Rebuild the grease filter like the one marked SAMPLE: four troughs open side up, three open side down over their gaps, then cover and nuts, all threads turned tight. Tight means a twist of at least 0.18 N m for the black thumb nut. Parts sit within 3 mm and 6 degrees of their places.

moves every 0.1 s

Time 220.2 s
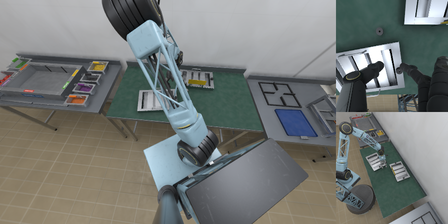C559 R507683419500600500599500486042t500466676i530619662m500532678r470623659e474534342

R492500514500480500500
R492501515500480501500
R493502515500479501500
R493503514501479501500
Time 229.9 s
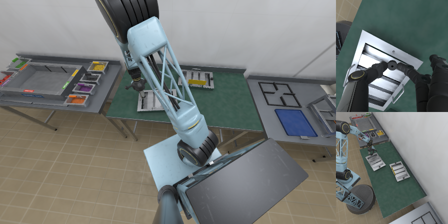C559 R441689401500600500453500588022t500477675i530604672m500523678r470604672e472530335

R497503500
hold
hold
hold
hold
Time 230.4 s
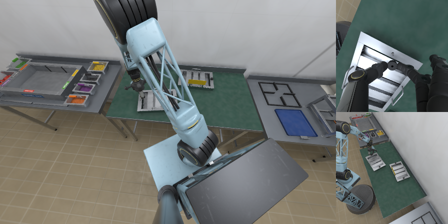C559 R440690402500600501453500589022t500477675i530604672m500523678r470604672e471531335

R495504497
R490507495e490505499
R488508494e489506499
R491507496e491505499
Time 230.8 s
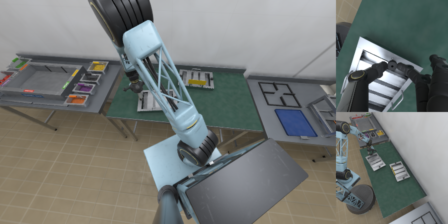C559 R436693400500600500454500589022t500477675i530604672m500523678r470604672e468532335

R496506498
R499505499
R500503500
R500503500t500504499m500494499
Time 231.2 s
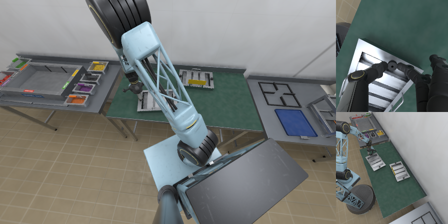C559 R436694400500600501453500589022t500477675i530604672m500523677r470604672e467534335

R499503499i500498501m500492498r500499501
R498502499t500505499i500496502m500491498r500496502
R498502499t500506498i500495502m500490497r500494503
R499502501t500507498i500495502m500488497
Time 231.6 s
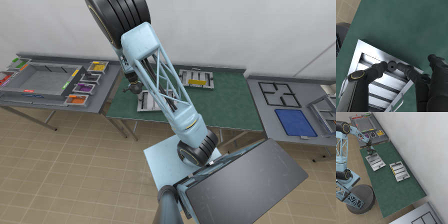C559 R435695399500600501454499589022t500477675i530601673m500522677r470601673e466534335

R501502501t500508497i500495502m500487496r500495502
R502502501r500496502
R502503500i500497502
Rt500508498r500498501
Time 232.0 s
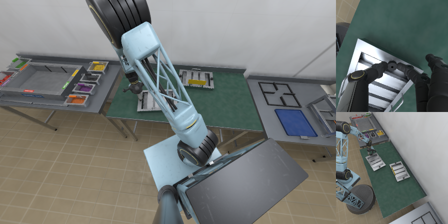C559 R435695400500600501453499589021t500478675i530596676m500522677r470596676e467534336

R501502498
R501502498
hold
R500503498
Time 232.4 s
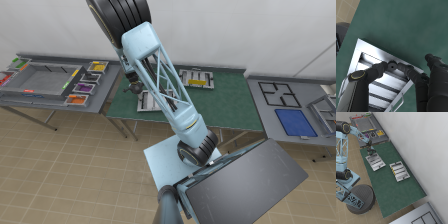C559 R436695400500600501454499589021t500478675i530595676m500522677r470595676e467534335

R499504499
R500505499
R500505500
hold
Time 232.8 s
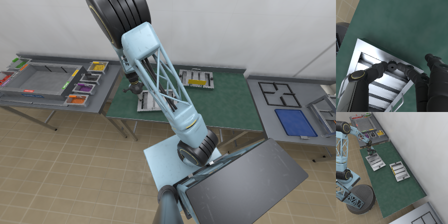C559 R435695400500600501454499589021t500478675i530595677m500522677r470595676e466534336

R499504499
hold
hold
R501496500
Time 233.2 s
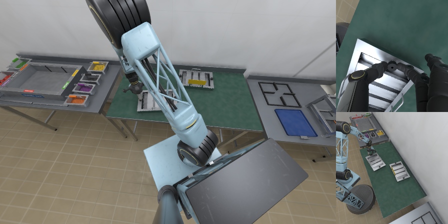C559 R435695400500600501454499589021t500478675i530595677m500522677r470595676e466534336

R504490501
R507488503
R510489505t500505498m500492498
R508494505t500503499i500502499m500495499r500502499
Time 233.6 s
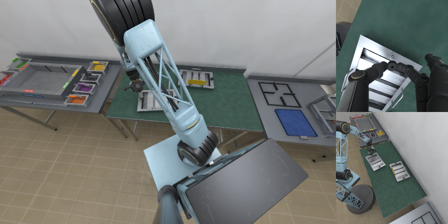C559 R438691401500600501453499589022t500477675i530595676m500522678r470595676e469532335

R506498503i500505497r500505497
R503500501i500507496r500507497
Ri500507496r500507497
hold
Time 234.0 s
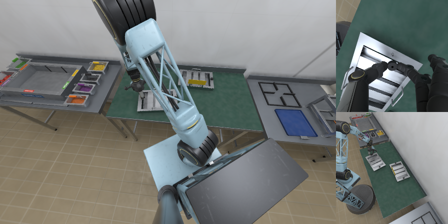C559 R439691401500600501453500589022t500477675i530602673m500523678r470603673e470531335

hold
Ri500502499r500501499
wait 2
R495503497
R490507494
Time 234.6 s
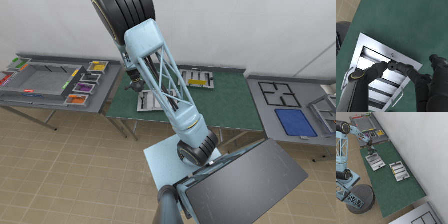C559 R439691401500600501454500589022t500477675i530604671m500523678r470604672e470532335

R487508493
R490507495
R494505497
R498505499
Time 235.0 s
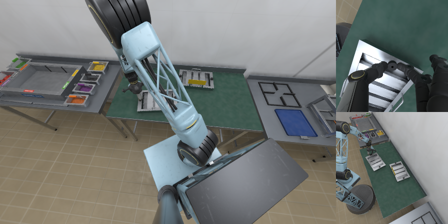C559 R435694399500600501453500588022t500477675i530604671m500523678r470604672e467533335

R500504500
R501503500
R500502500t500504499m500493498
R499502500t500505499i500497502m500492498r500497502
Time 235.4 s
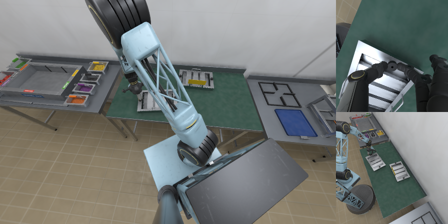C559 R434695399500600501453499589022t500477675i530604671m500522678r470604672e466534335

Rt500506498i500494503m500490497r500495503
R500502501t500507498i500493504m500489497r500493503
R501502502t500508497i500494503m500488496r500494503
R502502502
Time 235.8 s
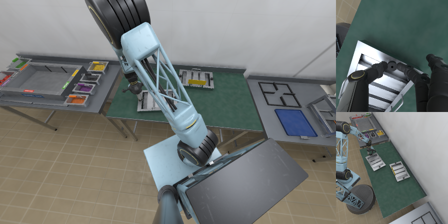C559 R434695399500600501453499589021t500477675i530597675m500522678r470597675e466534336

R503502501r500498501
Rt500506498i500498501m500492498r500498501
R501500498t500503499i500501499m500496499r500501499
Ri500504498m500495499r500505498
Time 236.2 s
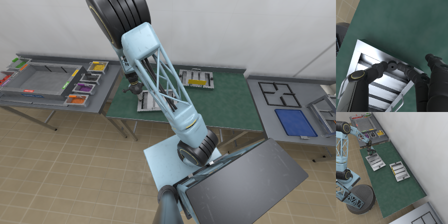C559 R435696399500600501454499589022t500477675i530596676m500523678r470596676e466534336

R500500497i500507497r500507497
R499500498i500507497m500494498r500506497
R499502499m500493498
R500503501499500500500t500504499i500500499m500491497r500500499
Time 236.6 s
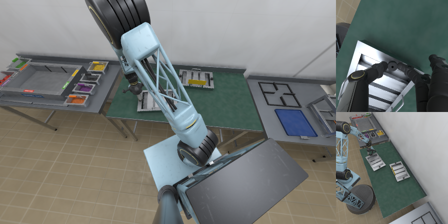C559 R435696399500600501453499588022t500478675i530603673m500523678r470602673e466534336

Rt500505499i500497501m500490497r500497501
R500501500t500504499i500495502m500492498r500496502
Rt500503499i500499501m500494498r500499501
Ri500502499r500502499
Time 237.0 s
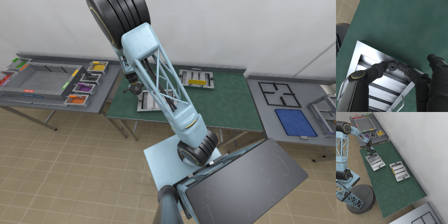C559 R435696399500600500453500589022t500477676i530600674m500523678r470600674e466535337

R501500500i500504498r500504498
Rr500504498
hold
hold
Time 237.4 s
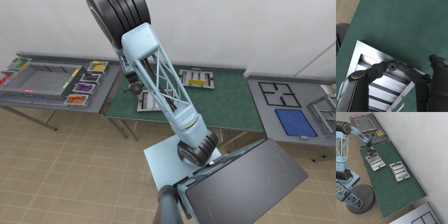C559 R435696399500600500453500589022t500477676i530603672m500523678r470604672e466535337

R500502500500502500500t500505498m500491497r500499500
R500504500500504500500i500496502r500496502
R500504500500509500500i500494503m500490497r500494503
R500502500500516500500t500507498i500494503m500489497r500494503
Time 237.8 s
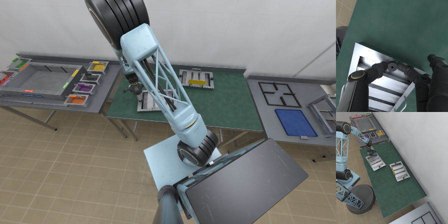C559 R435697399500600500459500591021t500478675i530600674m500522678r470600673e465535337

R501502500500532499500t500508497i500496502m500487496
R501502500500548499500t500509497i500497501m500485495r500497502
R500502499500557499500t500511496i500498501m500483494e475508481
R501502500500558500500t500512496m500481493r500498501
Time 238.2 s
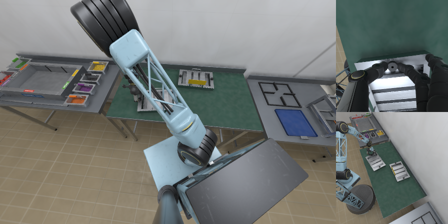C559 R434697399500600500524500597021t500478675i530596676m500522677r470596676e459537331

R501502500500557500500i500499501m500480493
R501502499500556500500e475511481
R501502499500556499500
R501502499500555499500
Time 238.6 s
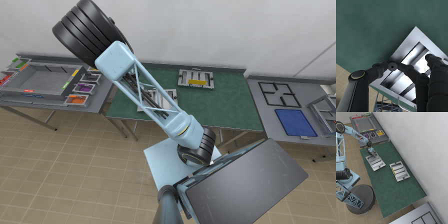C559 R435697399500600500585500553020t500478675i530595676m500522677r470594676e449541324

R501502499500554499500
R501502498500553500500
R501502498500553500500
R501502498499553500500
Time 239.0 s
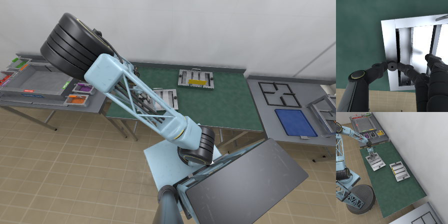C559 R434697399500600501598500483020t500478675i530595676m500521677r470594676e441546317

R500502498499553499500e476519483
R500503498499552499500
R500502498500551499500
R500502498500550500500e481519484
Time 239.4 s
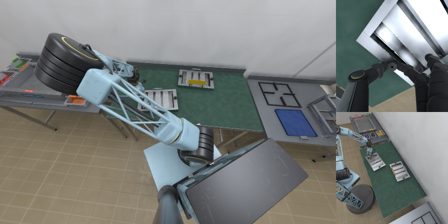C559 R435697399500600500570500428020t500478675i530595676m500521677r470594676e433553311

R500502498500549500500
R500502498500535500500
hold
hold
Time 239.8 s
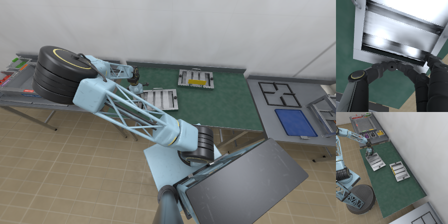C559 R435697399500600501528501404020t500477675i530595676m500521677r470594676e428557307

hold
R499502499t500508498m500489497
R499502499499498500500t500501500m500498500
R499502499499495500500t500499500m500501500
R499502499500492500500
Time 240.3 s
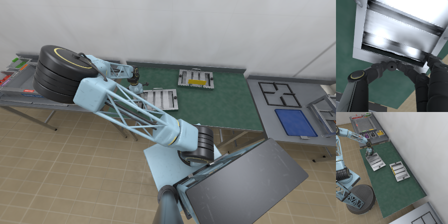C559 R435697399500600500531500405023t500476676i530595676m500522678r470594676e428557308

R500502500500487500500t500499500m500501500
R500501500500481500500
R500501500500469500500t500496500m500504500e509491508
R500501499500458500500t500494500i500514493m500506500r500514493
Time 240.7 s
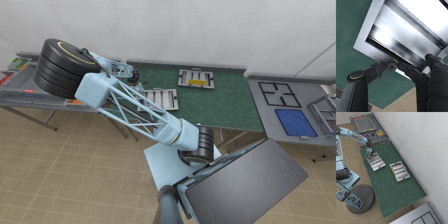C559 R435698399500600500561500421028t500474675i530595676m500525678r470595676e431555310

R500501499500451500500t500493500i500519489r500520489
R500501500500449500500t500493500i500522486r500520488
R500500501500448500500t500496500i500515490r500515489
R500499501500448501500t500500501i500511491r500511491e519485516
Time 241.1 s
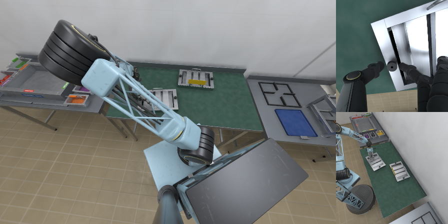C559 R435698399500600500598500480038t500467675i530620661m500529678r470618662e438548316

R500499500500448501500t500502500i500506495r500508494
R500500500500448500500i500505496
R500499500500447500500t500501500r500502498
R501499500500447500500i500503497r500501499
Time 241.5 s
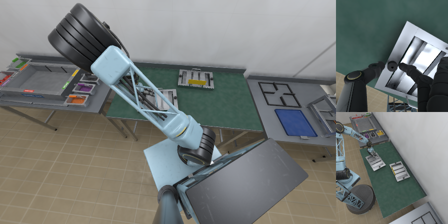C559 R435698399500600500586499551037t500469676i530623659m500529678r470624658e446543322

R500499500500447501500
R500500499499446501500i500503497
R500500500499444500500
R500500500500443500500t500504499i500503497
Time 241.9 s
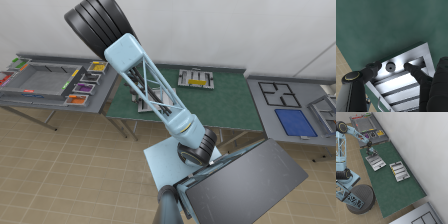C559 R435698399501600499531500595063t500458678i530622659m500544680r470625657e455539329

R499500500500440501500t500515497i500500499m500478496r500496504
R498500502500437501500t500524495i500496503m500470493r500493506e524493518
R499500502500437501500t500527494i500494505m500466491r500493506
R499500500500437501500i500494504r500492506
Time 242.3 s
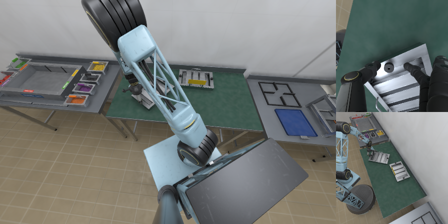C559 R435698399500600500456500590061t500458678i530614666m500542680r470618662e464536336

R499500500500437501500i500495503r500492506
R499500501500437501500i500496502r500492506
R498500500500438501500r500492505
R498499500500438501500i500503498r500492505e521499517
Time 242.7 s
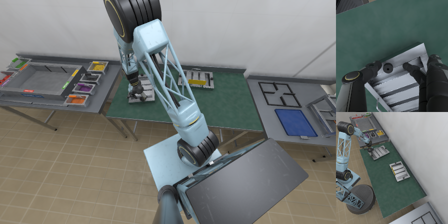C559 R435698399500600500405500532057t500460678i530604673m500540680r470608670e473535343

R499499499500438500500r500492505
R498499499500438500500r500492504
R499500498500438501500
R499500499500438501500
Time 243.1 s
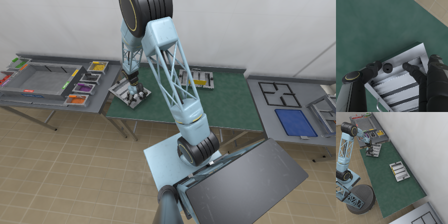C559 R435698400500600501411500455055t500461678i530605672m500539680r470599674e481535349

R500500498499438501500i500503498r500495502
R499500498499438500500
R500500498499438500500
R501500498500438501500
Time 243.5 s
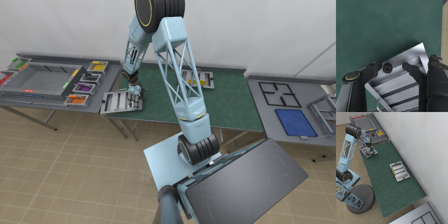C559 R434698400500600500469501405054t500461677i530605672m500538680r470595676e490536356

R502500498499439501500
R502500498499439500500e524508519
R502500499499444500500
R502500498499463500500
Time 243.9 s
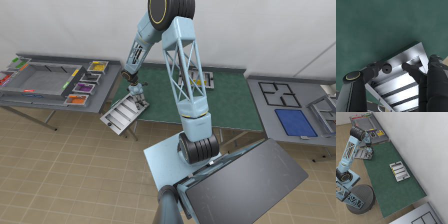C559 R434698400500600501541501409049t500464677i530605672m500536680r470595676e499539363

R503500499499483500500
hold
hold
hold
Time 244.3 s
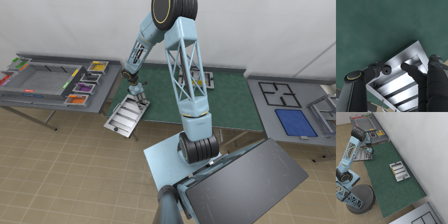C559 R434698399500600500547500412043t500467676i530605672m500534679r470595676e501540365

hold
hold
hold
hold
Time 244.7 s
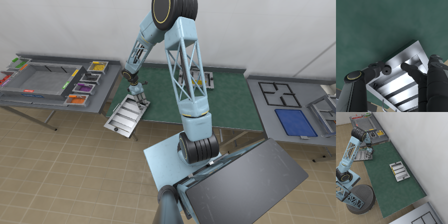C559 R434698399500600499547500412043t500468676i530605672m500534679r470595676e501540365

R501500499501500499500
R501500499501501499500
R501500499501506500500
R501500499500514500500
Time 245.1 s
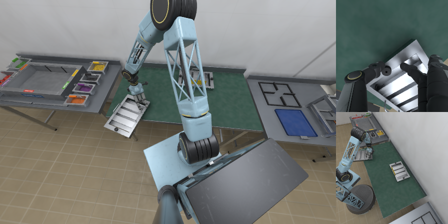C559 R435698399500600500543500410040t500469676i530605672m500532679r470595676e500540364

R500500499500530500500t500513496
R499500499501545499500
R499500500501554499500t500511496m500482494
R500499499500554499500t500510498m500490498
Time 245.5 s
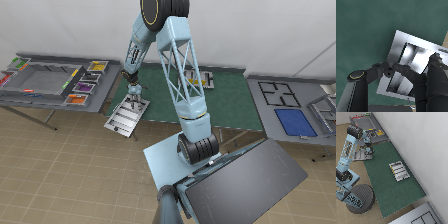C559 R434698399500600500488500401008t500480673i530605672m500511672r470595676e494537359

R501499501500536500500t500508498m500494499
Rt500507499m500495499
Rt500492504i500520485m500512506r500530481
R500500500500500500500i500521484m500514506
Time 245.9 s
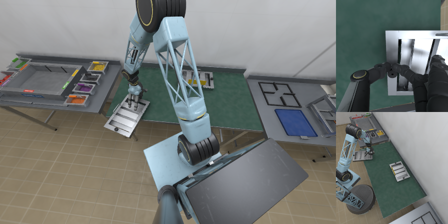C559 R435698399500600500458500409005t500484673i530613666m500512675r470611668e490536357

R500497500t500488503m500515505r500518488
R500494500t500488502i500507494m500512502r500507494
R500489500500502500500m500509501r500503497
R500485500500505500500
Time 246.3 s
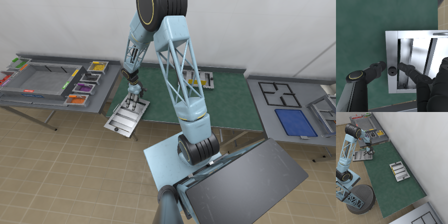C559 R435696399500600500456500410030t500472676i530625657m500526678r470622659e491535356

R497483502500510500500t500497500
R493485505500515500500r500504497
R488490508500519499500
R487494508500520499500r500502498
